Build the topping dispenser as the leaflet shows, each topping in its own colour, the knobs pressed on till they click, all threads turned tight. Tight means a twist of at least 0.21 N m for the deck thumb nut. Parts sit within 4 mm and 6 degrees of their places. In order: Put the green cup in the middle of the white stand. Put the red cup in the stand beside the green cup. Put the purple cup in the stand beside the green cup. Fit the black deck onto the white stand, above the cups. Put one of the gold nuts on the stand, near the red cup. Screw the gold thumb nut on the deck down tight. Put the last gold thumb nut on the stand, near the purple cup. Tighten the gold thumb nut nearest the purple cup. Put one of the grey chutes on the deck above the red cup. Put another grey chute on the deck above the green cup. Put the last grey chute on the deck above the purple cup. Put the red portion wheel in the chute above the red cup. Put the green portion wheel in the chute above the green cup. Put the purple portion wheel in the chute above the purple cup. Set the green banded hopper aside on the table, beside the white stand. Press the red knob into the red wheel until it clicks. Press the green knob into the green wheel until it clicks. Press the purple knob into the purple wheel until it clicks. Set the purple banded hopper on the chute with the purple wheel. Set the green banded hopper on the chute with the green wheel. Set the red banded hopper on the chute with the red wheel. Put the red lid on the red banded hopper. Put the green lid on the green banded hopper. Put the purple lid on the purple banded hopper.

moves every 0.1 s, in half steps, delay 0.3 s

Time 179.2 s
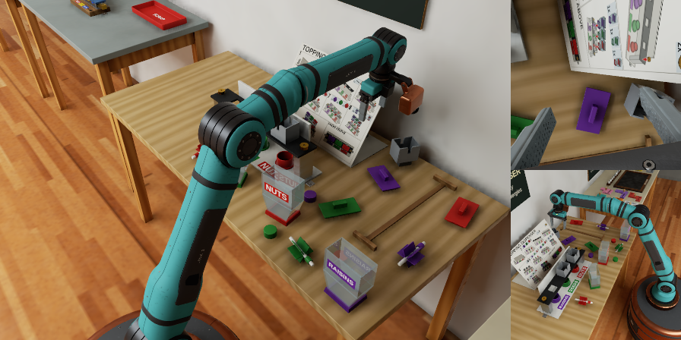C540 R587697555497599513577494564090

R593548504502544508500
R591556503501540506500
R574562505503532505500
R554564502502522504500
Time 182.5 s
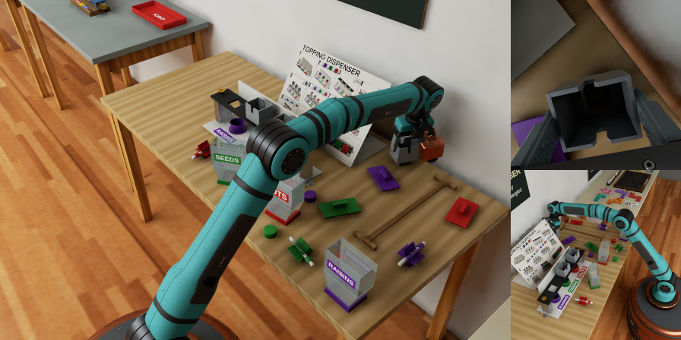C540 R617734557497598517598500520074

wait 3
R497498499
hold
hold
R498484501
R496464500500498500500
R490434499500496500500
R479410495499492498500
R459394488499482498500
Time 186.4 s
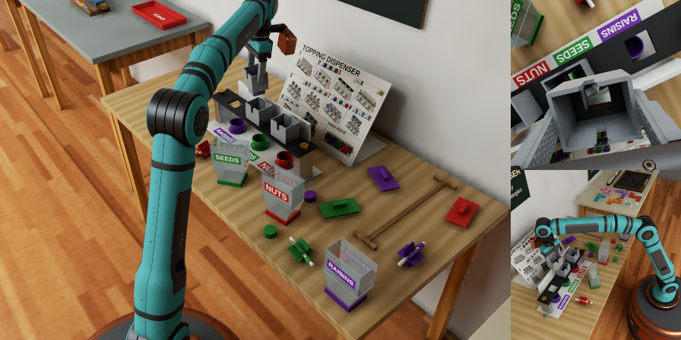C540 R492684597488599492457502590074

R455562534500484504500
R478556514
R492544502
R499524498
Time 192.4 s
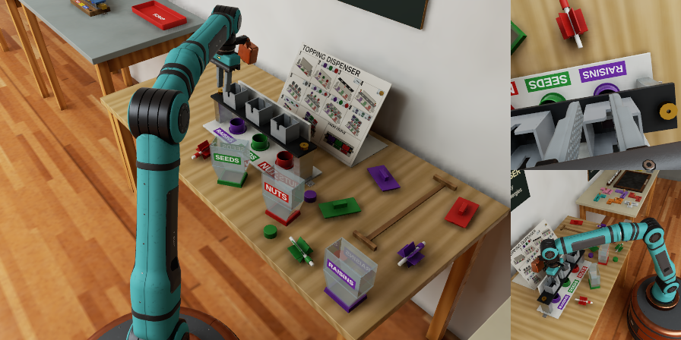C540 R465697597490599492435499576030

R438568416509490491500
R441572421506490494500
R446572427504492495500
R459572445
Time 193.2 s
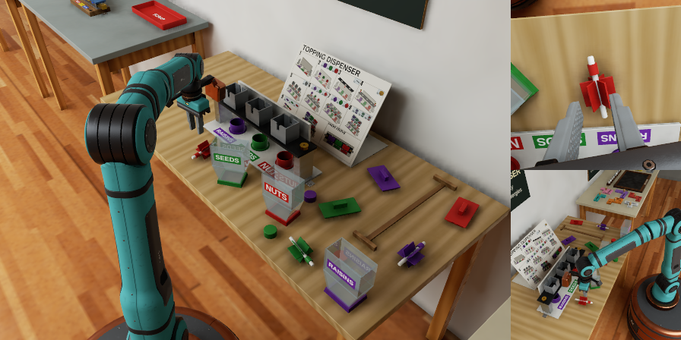C540 R443720569500600500426500568030

R501508497
hold
hold
R499506498
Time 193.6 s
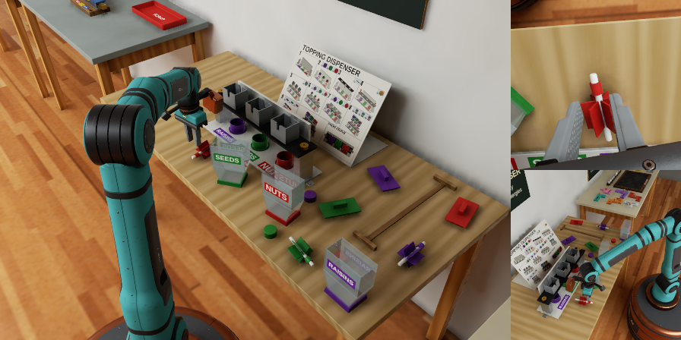C540 R441729566500600500426500568030

R499520498
R499542498
R499556498
R499560498502502499500
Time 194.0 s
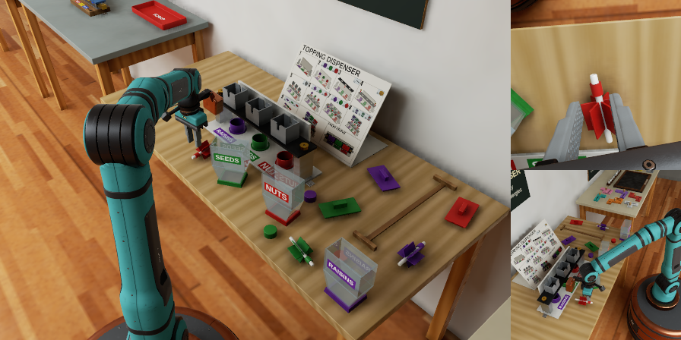C540 R441730566500600500426500568030

R499554498
R499538498
R499524498500500500500
hold
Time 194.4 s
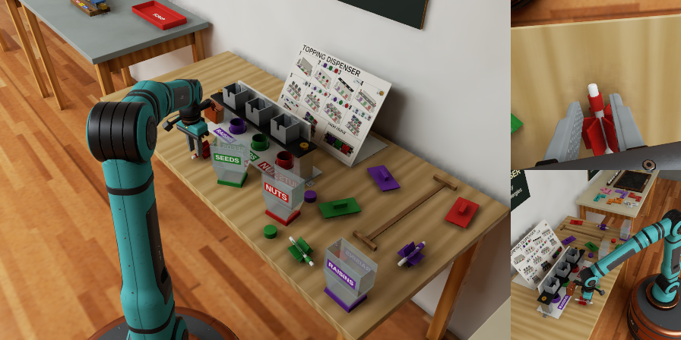C540 R441740567500600500427500568030

hold
hold
R501498497500500500470
hold
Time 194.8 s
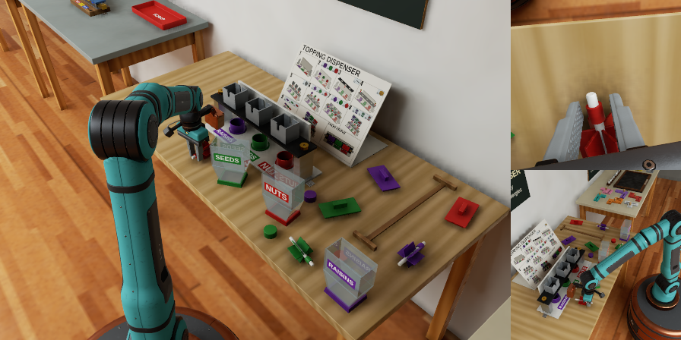C540 R441745567500600500427500568030

hold
R499496498
hold
hold
R499482498
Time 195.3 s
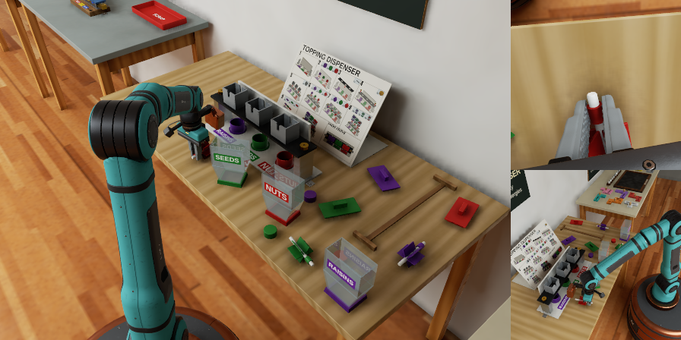C540 R441745567500600500427500568015

R501466497
R503436496
R508416493
R520396487500502500500
R537386480500504500500
R559390470500506500500
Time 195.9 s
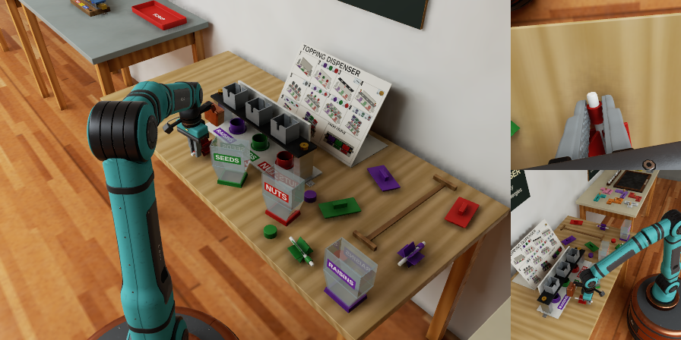C540 R441740567500600500427500568015

R577400465500506500500
R592414463500508500500
R601422463499508498500
R607428466499508498500
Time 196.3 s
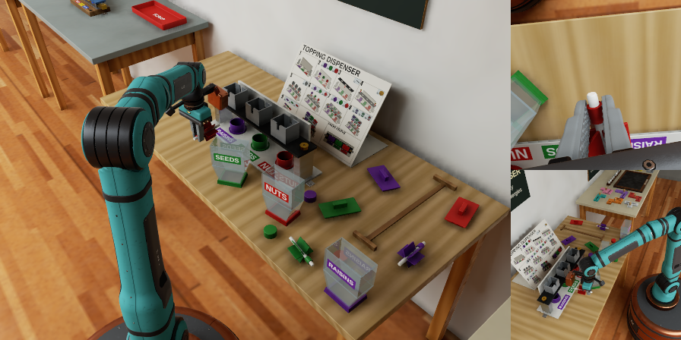C540 R447721564500600500428500570015

R611432469499506498500
R614436474500506500500
R615438476499508498500
R616440479501508497500
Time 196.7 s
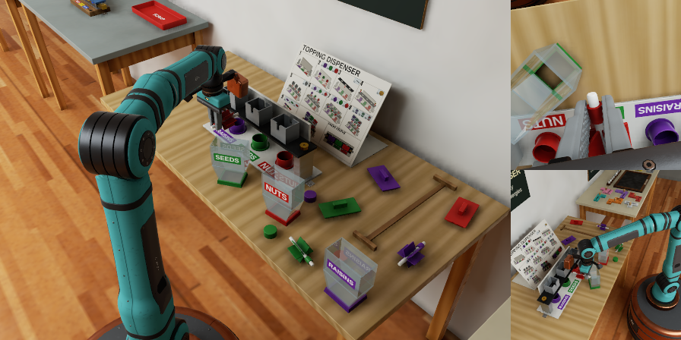C540 R464707558500600500432500573015

R616444482501508497500
R612456484500506500500
R604470486500506500500
R584492486
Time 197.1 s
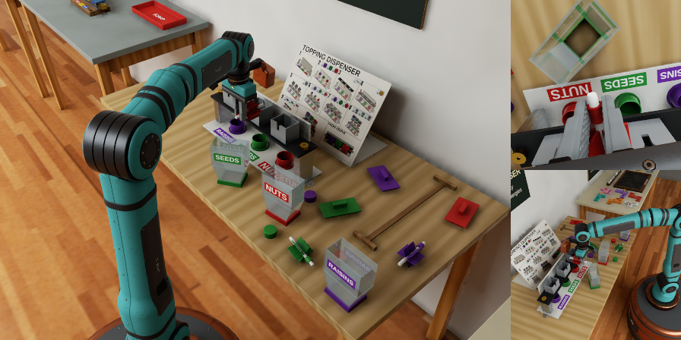C540 R485696554500600500435500576015

R562510489
R535526492
R516530496
R503520496
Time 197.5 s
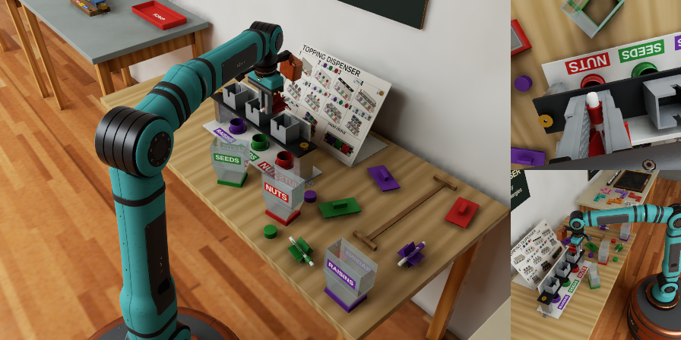C540 R504690551499600500438499579015

hold
hold
hold
R499500498
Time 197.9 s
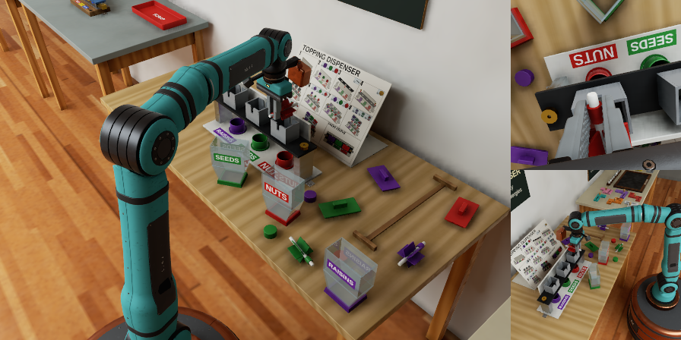C540 R509695551500600500438500579015

R499502498499500498500
R501506497
R501508497501500497500
R501510497
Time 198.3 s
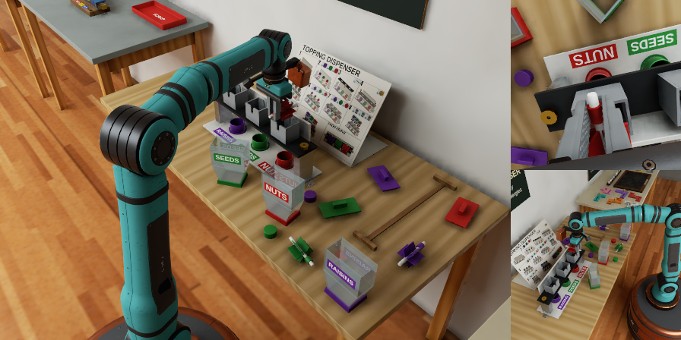C540 R508695551500600500438500579015

R498510496
R499512498
R499512498
R501510497
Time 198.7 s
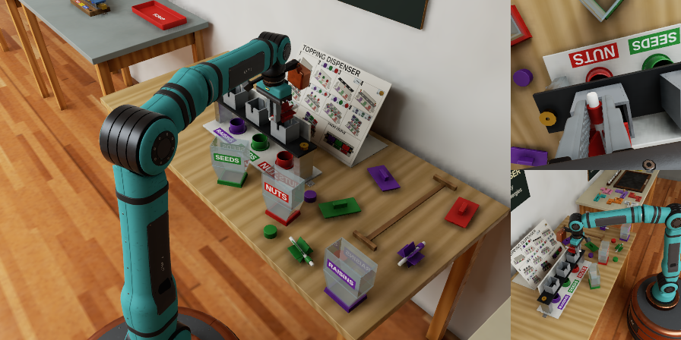C540 R509697551501600500438500579015

R501510497
R500510496
R499510498
R499510498
